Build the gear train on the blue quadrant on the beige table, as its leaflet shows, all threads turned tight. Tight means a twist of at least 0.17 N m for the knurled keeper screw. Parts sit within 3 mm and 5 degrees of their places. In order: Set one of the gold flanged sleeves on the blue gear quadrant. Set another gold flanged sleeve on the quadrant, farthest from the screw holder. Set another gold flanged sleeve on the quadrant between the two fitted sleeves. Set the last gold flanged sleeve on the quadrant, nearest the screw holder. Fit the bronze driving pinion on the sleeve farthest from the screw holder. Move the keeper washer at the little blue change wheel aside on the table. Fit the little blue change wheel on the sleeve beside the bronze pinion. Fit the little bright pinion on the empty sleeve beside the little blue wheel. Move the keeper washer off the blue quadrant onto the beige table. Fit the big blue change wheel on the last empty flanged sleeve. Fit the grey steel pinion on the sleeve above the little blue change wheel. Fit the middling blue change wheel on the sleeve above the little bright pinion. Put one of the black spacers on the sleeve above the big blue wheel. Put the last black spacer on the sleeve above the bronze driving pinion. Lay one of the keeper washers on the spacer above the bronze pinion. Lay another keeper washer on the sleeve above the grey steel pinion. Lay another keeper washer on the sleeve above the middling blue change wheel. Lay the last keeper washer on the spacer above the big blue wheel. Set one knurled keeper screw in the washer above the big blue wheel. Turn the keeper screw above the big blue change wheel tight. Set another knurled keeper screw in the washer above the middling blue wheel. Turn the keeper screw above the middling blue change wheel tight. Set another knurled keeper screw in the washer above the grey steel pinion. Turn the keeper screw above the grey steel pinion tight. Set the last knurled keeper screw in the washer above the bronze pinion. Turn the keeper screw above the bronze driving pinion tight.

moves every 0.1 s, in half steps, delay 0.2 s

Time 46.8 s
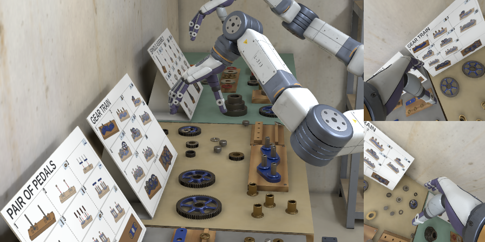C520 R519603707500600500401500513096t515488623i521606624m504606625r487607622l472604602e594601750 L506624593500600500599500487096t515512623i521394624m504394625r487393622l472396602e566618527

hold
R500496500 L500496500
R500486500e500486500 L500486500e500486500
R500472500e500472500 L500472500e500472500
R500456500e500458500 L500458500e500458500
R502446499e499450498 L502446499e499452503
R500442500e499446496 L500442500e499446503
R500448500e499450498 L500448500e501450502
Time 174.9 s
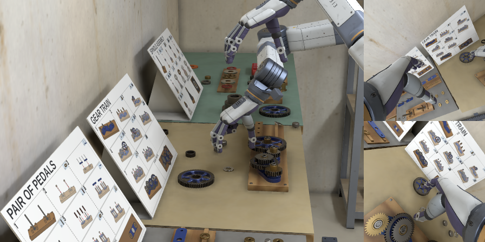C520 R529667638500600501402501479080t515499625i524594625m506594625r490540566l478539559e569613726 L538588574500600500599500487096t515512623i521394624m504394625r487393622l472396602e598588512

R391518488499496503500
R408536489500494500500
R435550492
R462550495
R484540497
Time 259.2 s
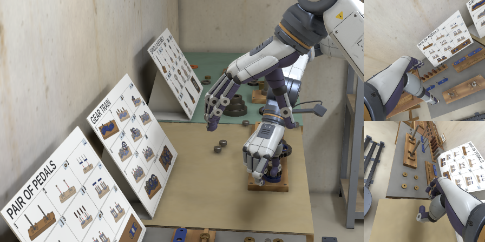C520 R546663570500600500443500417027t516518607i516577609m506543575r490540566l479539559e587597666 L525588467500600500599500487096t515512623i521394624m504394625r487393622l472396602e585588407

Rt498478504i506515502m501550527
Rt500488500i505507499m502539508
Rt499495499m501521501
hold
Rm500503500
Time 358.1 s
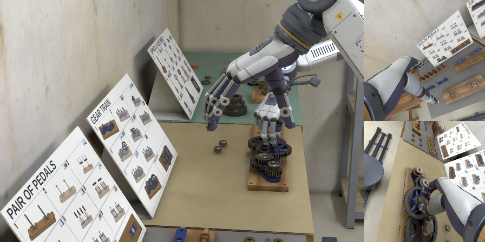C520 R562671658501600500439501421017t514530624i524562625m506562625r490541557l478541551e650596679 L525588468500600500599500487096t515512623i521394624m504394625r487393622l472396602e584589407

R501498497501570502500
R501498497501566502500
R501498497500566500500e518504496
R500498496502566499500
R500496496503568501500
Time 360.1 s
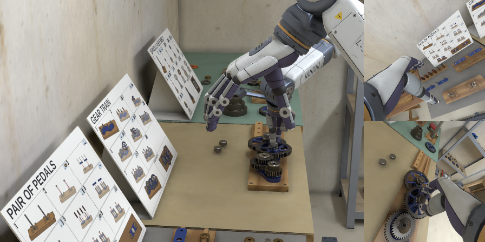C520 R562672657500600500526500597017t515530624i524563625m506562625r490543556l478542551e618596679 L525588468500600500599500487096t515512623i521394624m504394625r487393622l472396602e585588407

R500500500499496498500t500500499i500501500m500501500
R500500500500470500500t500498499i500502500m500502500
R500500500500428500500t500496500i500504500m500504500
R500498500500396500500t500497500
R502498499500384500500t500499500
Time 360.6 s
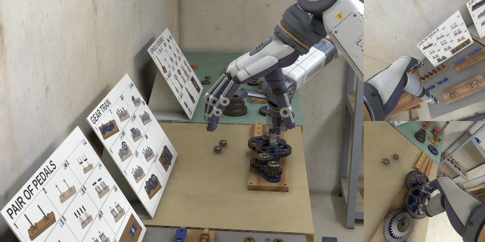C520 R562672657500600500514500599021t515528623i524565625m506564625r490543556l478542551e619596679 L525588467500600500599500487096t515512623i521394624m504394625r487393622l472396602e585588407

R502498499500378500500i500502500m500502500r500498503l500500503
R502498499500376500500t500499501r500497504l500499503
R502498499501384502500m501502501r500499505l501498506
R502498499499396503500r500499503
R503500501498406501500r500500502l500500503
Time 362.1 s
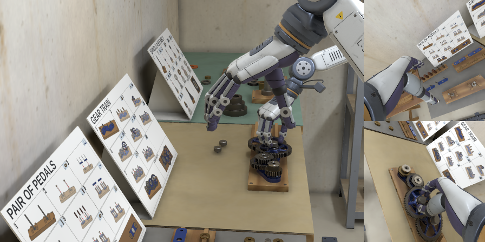C520 R562671658500600500417500444029t515525625i524569625m507569626r490540566l479540559e658594677 L525588468500600500599500487096t515512623i521394624m504394625r487393622l472396602e585588407

R498502501500384500500
R498500501500380500500
R500502500500378500500e390504503
R500502500500378500500
R500502500502380499500e398498491
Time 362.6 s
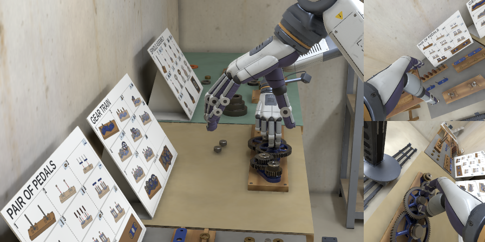C520 R562671657499600500496500400029t515525625i524569625m507569626r490540566l479540559e638597680 L525588468500600500599500487096t515512623i521394624m504394625r487393622l472396602e585588407

R502502499502378499500
R500500500502378499500
R501500502502378499500e432496485
R499502503502380499500
R499500503502406499500
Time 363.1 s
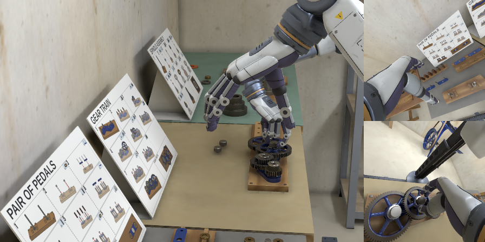C520 R562671657499600499583500444029t515525625i524569625m507569626r490540566l479540559e616597678 L525588468500600500599500487096t515512623i521394624m504394625r487393622l472396602e585588407

R500500500502452499500
R500500500502486499500
hold
hold
Rt500506500i500495500m500494500
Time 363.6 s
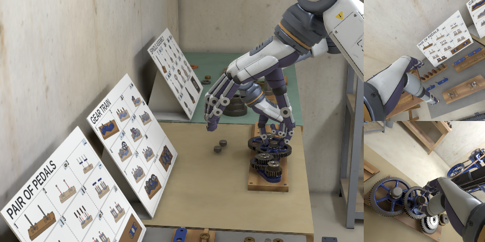C520 R562671657500600499600500493029t515525625i524569625m507569626r490540566l479540559e608597676 L525588468500600500599500487096t515512623i521394624m504394625r487393622l472396602e585588407

hold
Rt500505500i500495500m500494500
Rt500500499i500495500m500495500
Rt500503499i499499500m500498499
Rt500508498i499498499m500497498r500500499l500500499
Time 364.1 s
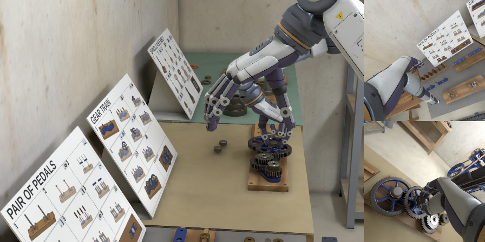C520 R562671657500600500600500493019t515528625i524563626m507562626r490540566l479540559e608597676 L525588467500600500599500487096t515512623i521394624m504394625r487393622l472396602e585588407

Rt501513497i499497499m499496498r500500497l500500497
Rt501514497i499496499
R502500499500510500500i499495499m500495498r500500497l501500497
R502500499500550500500t501512497r500500497
R502500499501590502500l501500498
R502500499500616500500r500500497l500500498e548500514
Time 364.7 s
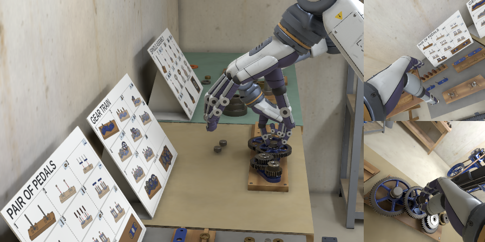C520 R562671657500600500600500491017t515530624i523563625m506562625r490540562l479540556e608597676 L525588468500600500599500487096t515512623i521394624m504394625r487393622l472396602e585588407

R503500501500622500500
R502500499500622500500r500501497l500500498
R504500499500622500500
R504500499499624503500
R502500499499622503500m499495498r499501499l500501499
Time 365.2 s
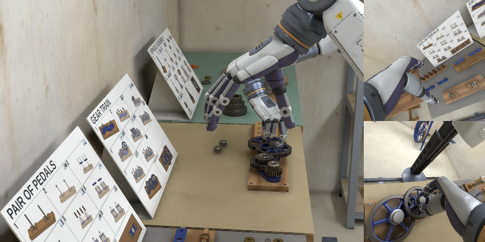C520 R562672658500600501556500417017t514530624i523562625m507562625r490540558l479540553e620597679 L525588468500600500599500487096t515512623i521394624m504394625r487393622l472396602e585588407

R502498499500622500500
R502498499500622500500
R502498499499614503500t504512497r500501499l500501499e602496487 Le500498500
R502498499501608502500
R501498497501594502500
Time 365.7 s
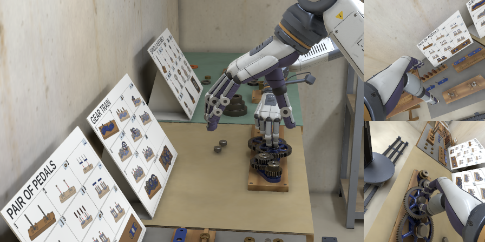C520 R562672658501600501459501409017t513530624i523562625m506562625r490542557l478541552e644596680 L525588468500600500599500487096t515512623i521394624m504394625r487393622l472396602e585588407

R501498497501580502500
R501498497501570502500
R501498497500568500500e527494492 Le500498500
R501498497500566500500
R501498497501568502500e515512494 Le502498499
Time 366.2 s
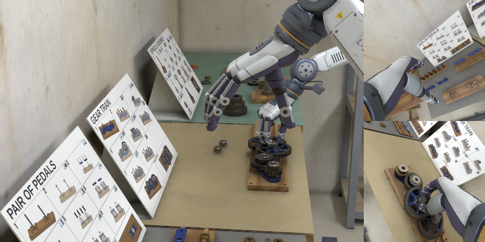C520 R562671658501600500407501463017t514530624i523563626m506563625r490542556l478542551e659594677 L525588468500600500599500487096t515512623i521394624m504394625r487393622l472396602e585588407

R501498497501568502500
R501498497501574502500
R501498497500582500500
R499498498500590500500
R499498498502604499500t503510497i499493497m500493497r500501500
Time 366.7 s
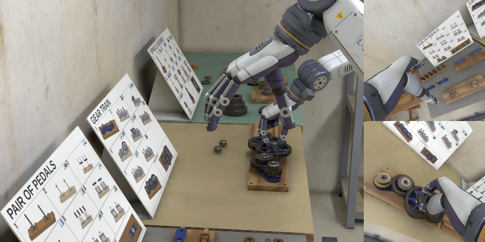C520 R562672658501600500402501519017t514531624i523563626m506563626r490542556l478542551e661596676 L525588468500600500599500487096t515512623i521394624m504394625r487393622l472396602e585587406

R499500498502614499500
R497500499503620501500
R499500498502622499500e355498505
R499500498502622499500 Le494504502
R499498498501618497500e376490489
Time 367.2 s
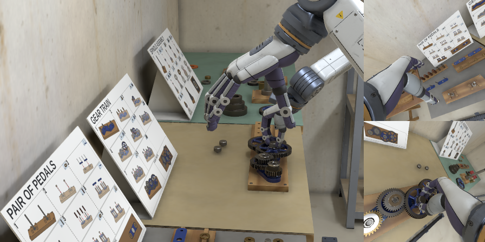C520 R562672658500600499451501587017t515530624i524563625m506562625r490543556l478542551e640597680 L525588468500600500599500487096t515512623i521394624m504394625r487393622l472396602e585587406

R499498498502582499500
hold
R500498500502508499500
hold
hold
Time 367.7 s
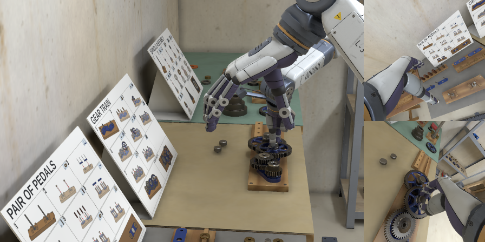C520 R562672657500600500526500597017t515530624i524563625m506562625r490543556l478542551e618596679 L524588468500600500599500487096t515512623i521394624m504394625r487393622l472396602e584588407

R500500500500498500500t500506498i500497499m500497499
R500500500500490500500t500501500i500499500m500499500
R500498500500456500500t500498500i500502500m500502500
R502498499500422500500t500496500i500504500m500504500
R502498499500398500500i500504500m500504500
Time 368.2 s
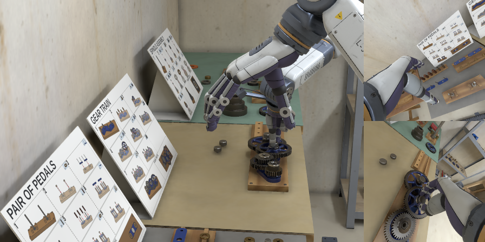C520 R562672657500600500524500597018t515530624i524563625m506562625r490543556l478542551e618596679 L525588468500600500599500487096t515512623i521394624m504394625r487393622l472396602e584588407

R503500501500390500500i500502500
R503498501500388500500i500501500m500502500r500498503l500499504
R503498501500390500500t500499500i500501500m500502500r500497504l500499503
R500498500498390501500r500500505l501498506e620506478
R500500500498392501500r500499503
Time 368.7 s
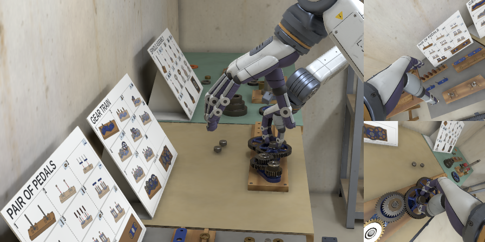C520 R562672657501600500447500585026t515526624i524567625m506567625r490542557l478541552e641597680 L525588468500600500599500487096t515512623i521394624m504394625r487393622l472396602e584588407

R500498500499404503500r500500502l500500503e563486485
R501500502499416503500r500500502l500500502e529462491 Le504494500
R499500503498424501500r500500502e503454497
R499502503498430501500r500500502
R496496501499434503500r500500502l501500501
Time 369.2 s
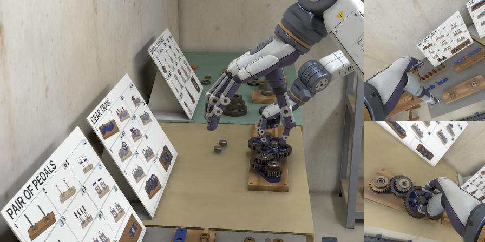C520 R562671657501600500401501517028t515525624i524568625m506569625r490541562l478540558e661594676 L525588468500600500599500487096t515512623i521394624m504394625r487393622l472396602e585587407

R498498501501438502500r500500502
R500500500500434500500
R500502500500428500500r500499501
R497500499498422501500
R497500499498414501500
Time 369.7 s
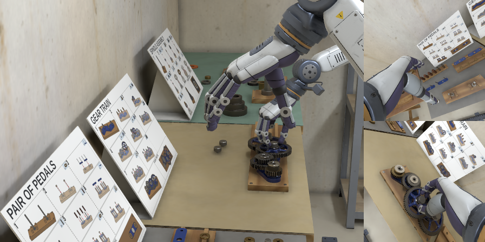C520 R562671658500600501408501462028t515525624i524568625m506569625r490541566l479539560e658591677 L525588468500600500599500487096t515512623i521394624m504394625r487393622l472396602e585588407

R499502498500402500500
R499502498500392500500
R497502499500386500500
R497500499500386500500
R500502500500386500500
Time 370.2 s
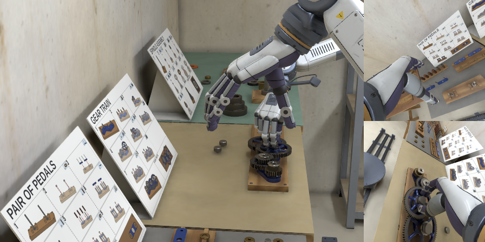C520 R562672658500600500459500409028t515525624i524568625m506569625r490540566l479539560e645596680 L525588468500600500599500487096t515512623i521394624m504394625r487393622l472396602e585588407

R500500500502410499500e424510496
R500502500501450497500
hold
R503502501
hold
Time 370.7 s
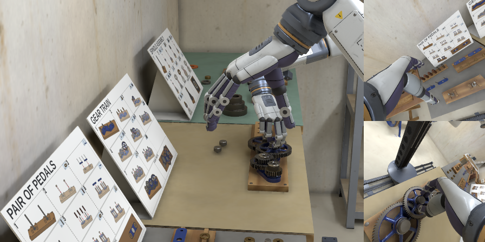C520 R561671657499600499535500406028t515525624i524568625m506569625r490540566l479539560e626600680 L525588468500600500599500487096t515512623i521394624m504394625r487393622l472396602e585587406

Rt500504500i500496500m500495500
hold
Rt500504500i500496500m500495500
Rt500504500i500496500m500495500
Rt500499500i500496500m500495500
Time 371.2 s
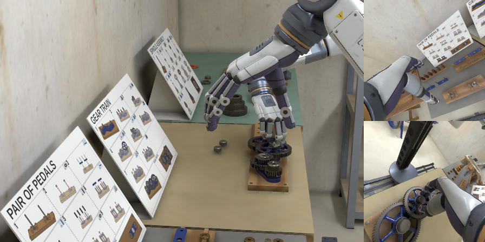C520 R561672658500600500536500407022t515528624i524565625m506565625r490540566l479539560e625600680 L525588468500600500599500487096t515512623i521394624m504394625r487393622l472396602e585587406

Ri500496500m500499500
Rt501513496i499496498m500495497r500500499l500500499
Rt502526491i498491496m500489494r500500497l500500497
R501500502500506500500t503530489i498488496m499487494
R500500500500538500500i498488496r500500497l501500497
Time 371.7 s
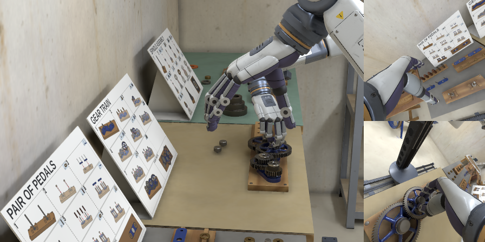C520 R562672657500600500536500407018t515528624i524562625m506561625r490540566l479539560e625600680 L525588467500600500599500487096t515512623i521394624m504394625r487393622l472396602e585587406

R502500499501574502500i498487496m499487494r500500497
R502500499501596502500t504528489i497487495r500500497l501501498
R502500499500602500500t504531486i497485494m500486493r500500497l500500498
R502500499500604500500r500500497l500500498
R502500499500604500500l500500498
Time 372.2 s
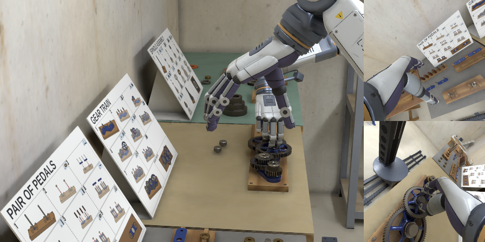C520 R561672658500600500497500400015t515531624i524562625m505560625r490540561l479540555e635598680 L525588468500600500599500487096t515512623i521394624m504394625r487393622l472396602e585587406

R502500499501600502500r500501498l500501498
R502500499501596502500
R502500499500586500500
R502500499500572500500t505530487r499501499l500501499
R501500497500562500500e523488493
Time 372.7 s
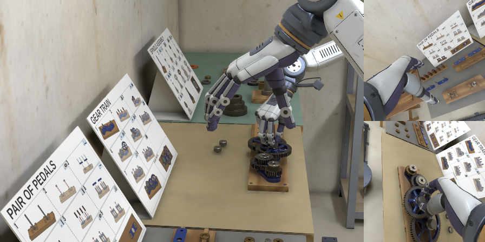C520 R562672658500600501422501437014t515532623i524562625m505561625r491540557l479540552e653592678 L525588467500600500599500487096t515512623i521394624m504394625r487393622l472396602e585587406

R501500497500560500500
R501500497500560500500i497484494m501485493r500502499
R501500497500560500500e508506499
R501500497502558499500
R501500497502554499500
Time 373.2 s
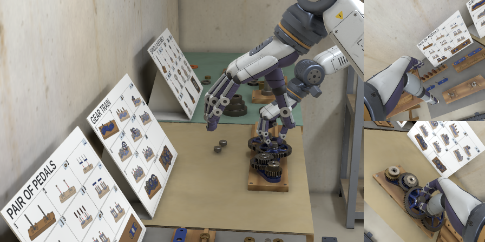C520 R562672658500600500401500488014t514532623i524562625m505561625r490542556l478541551e659589677 L525588468500600500599500487096t515512623i521394624m504394625r487393622l472396602e585588407

R499500498500548500500
R499500498500544500500
R499500498500544500500
R499500498502544499500
R499500498500542500500
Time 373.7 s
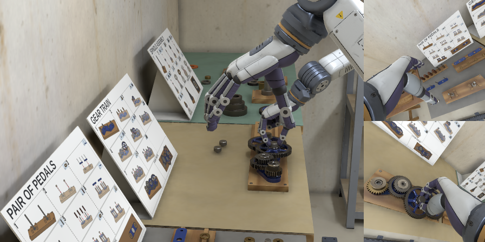C520 R562672658500600500405500530014t514532623i525562625m506562625r490543556l478541551e658592677 L525588468500600500599500487096t515512623i521394624m504394625r487393622l472396602e585587406

R499500498500542500500
R499500498500542500500t509529488m499483492
R499500498501544497500
R499500498499544498500
R499500498500544500500
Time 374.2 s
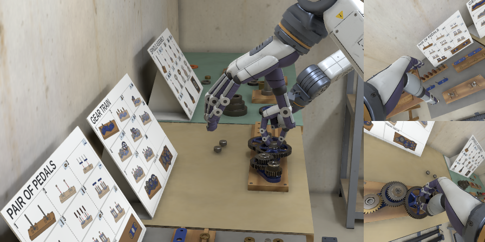C520 R562672657499600500422499562014t512532623i525561625m506562625r490543556l478541551e651594679 L525588468500600500599500487096t515512623i521394624m504394625r487393622l472396602e585587406

R499500498500542500500t511530488
R499500498500542500500
R499500498499544498500t513530487i496485494
R499500498499544498500
R500500500499544498500
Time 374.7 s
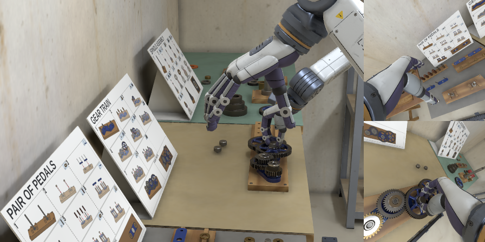C520 R562672657500600500448500585014t510532623i525561625m506562625r490543556l478541551e641597680 L525588468500600500599500487096t515512623i521394624m504394625r487393622l472396602e585587406

R500502500500544500500t514530487m499481491
R503502501500540500500
R500502500500526500500
hold
Rt517530486m498481490
